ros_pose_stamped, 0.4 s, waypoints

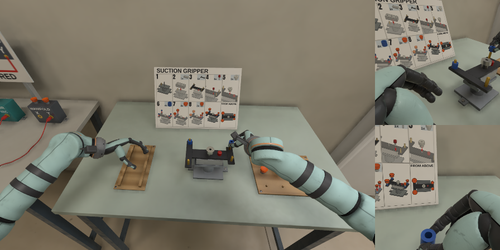R 536 -138 141, 34 51 -79, 83 -55 0, 7, tips 13 24 104, 13 50 106, 6 37 59. L 439 187 151, -26 -72 -65, -94 34 0, 55, tips 12 -6 105, 18 -73 106, 3 -73 106. Base. Camera 98 5 627, 73 4 -68, 6 -100 0
right_pose: {position: {x: 0.5355, y: -0.1383, z: 0.1407}, orientation: {x: -0.833, y: -0.448, z: -0.288, w: 0.152}}
right_gripper: {position: 0.0067}
right_thumb: {thumb_x: 0.0130, thumb_y: 0.0240, thumb_z: 0.1042}
right_index: {index_x: 0.0130, index_y: 0.0500, index_z: 0.1058}
right_middle: {middle_x: 0.0056, middle_y: 0.0367, middle_z: 0.0594}
left_pose: {position: {x: 0.4389, y: 0.1872, z: 0.1511}, orientation: {x: 0.523, y: -0.742, z: 0.242, w: 0.344}}
left_gripper: {position: 0.0550}
left_thumb: {thumb_x: 0.0124, thumb_y: -0.0057, thumb_z: 0.1048}
left_index: {index_x: 0.0177, index_y: -0.0733, index_z: 0.1058}
left_middle: {middle_x: 0.0030, middle_y: -0.0733, middle_z: 0.1056}
base: {forward: 0.0000, left: 0.0000, turn_left: 0.000}

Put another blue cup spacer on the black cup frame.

right_pose: {position: {x: 0.5357, y: -0.1385, z: 0.1283}, orientation: {x: -0.833, y: -0.448, z: -0.288, w: 0.152}}
right_gripper: {position: 0.0000}
right_thumb: {thumb_x: 0.0126, thumb_y: 0.0273, thumb_z: 0.1038}
right_index: {index_x: 0.0134, index_y: 0.0469, index_z: 0.1050}
right_middle: {middle_x: 0.0055, middle_y: 0.0365, middle_z: 0.0600}
left_pose: {position: {x: 0.4387, y: 0.1872, z: 0.1512}, orientation: {x: 0.523, y: -0.742, z: 0.242, w: 0.344}}
left_thumb: {thumb_x: 0.0125, thumb_y: -0.0054, thumb_z: 0.1048}
left_index: {index_x: 0.0177, index_y: -0.0734, index_z: 0.1058}
left_middle: {middle_x: 0.0030, middle_y: -0.0735, middle_z: 0.1056}
base: {forward: -0.0001, left: 0.0000, turn_left: 0.000}
